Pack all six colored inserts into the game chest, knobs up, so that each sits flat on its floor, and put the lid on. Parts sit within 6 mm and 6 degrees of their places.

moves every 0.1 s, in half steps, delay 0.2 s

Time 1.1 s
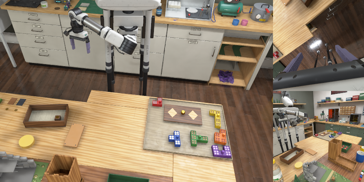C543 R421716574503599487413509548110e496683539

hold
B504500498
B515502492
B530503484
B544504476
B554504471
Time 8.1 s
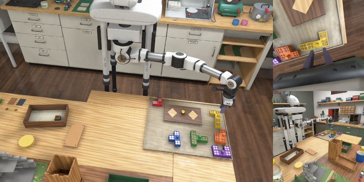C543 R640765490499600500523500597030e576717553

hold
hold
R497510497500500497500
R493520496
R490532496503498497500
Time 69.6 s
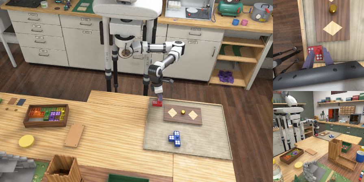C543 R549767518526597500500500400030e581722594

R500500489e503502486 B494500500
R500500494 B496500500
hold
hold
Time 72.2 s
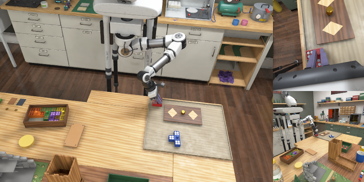C543 R549776519551586495490500401013e579703586

hold
R500486500
R500470500
R497454500
R490448496500502500500
R470450485500508500500
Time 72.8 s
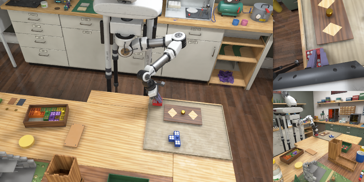C543 R549772519551586494489500401013e579700587

R450456474500516500500
R424466463500526500500
R406474457501532501500
R394484454500536500500
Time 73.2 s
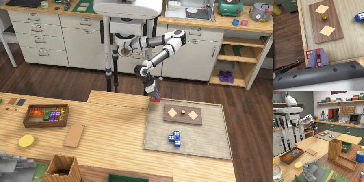C543 R542762515550586490481500402013e577695580

R392490454500540500500
R390494456499544501500
R389498457499548501500
R386500460500550500500
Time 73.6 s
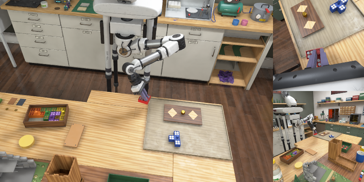C543 R520758506546586477455500411013e570693560

R385500461500552500500
R385500464501554501500
R386500466501556501500
R383500466499558501500
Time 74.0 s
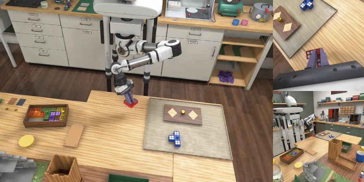C543 R495758498535586462426500433013e560693543

R381500468499560501500
R381500471499562501500
R382500473499562501500
R381502474501564501500
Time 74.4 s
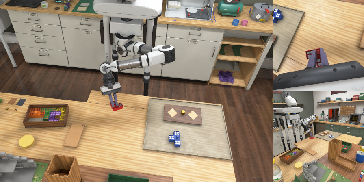C543 R471758491516586451405500469013e549694530

R381500477501564501500
R381500480499562501500
R381500483499562501500
R379500484501562501500
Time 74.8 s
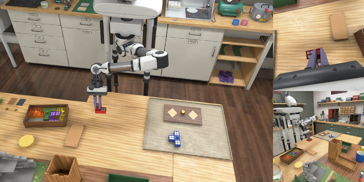C543 R445758487493586449401500515013e538698521

R381500485501560501500
R381502488499558501500
R381500491499558501500
R381500494501556501500
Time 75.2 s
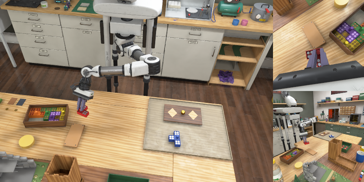C543 R420758484472586458417500555013e525703513

R383500495501552501500
R383502495500550503500
R384502497499548501500
R385502501500546500500
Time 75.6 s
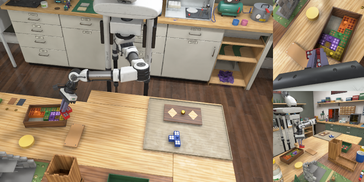C543 R395758484457586472445500583013e508708507

R386502504500544500500
R387504505501540501500
R391506506500536503500
R405508506499528501500
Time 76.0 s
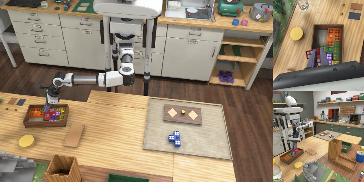C543 R373758484451586486471500596013e492712505

R424510504499522501500
R451510502500514500500
R472512501500506500500
R490506499500502500500
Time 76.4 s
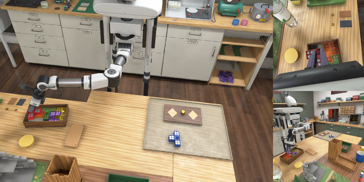C543 R352760486448585498495500600013e470717507

R497502500
R501500499
hold
hold
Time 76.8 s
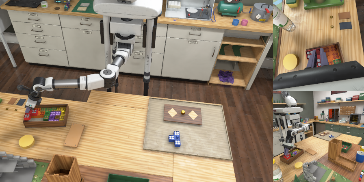C543 R349762486448586498496500600013e468718507

R499502499
R496504499
R496510499
R497516500
R500528500
R500534500
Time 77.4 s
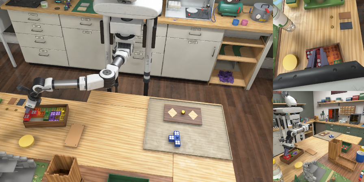C543 R349763486448586499496499600013e467719508

R500532500
R500524500
R500526500
R497528500
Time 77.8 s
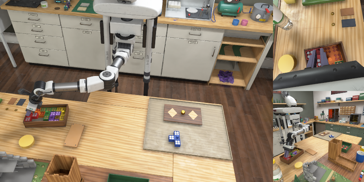C543 R349769486448586498496499600013e467722507

R497524500
R497516500
R500508500
hold
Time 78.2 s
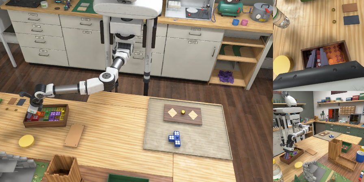C543 R348775486448586499496499600013e467724508

R500504500
hold
hold
R500504500500500497510
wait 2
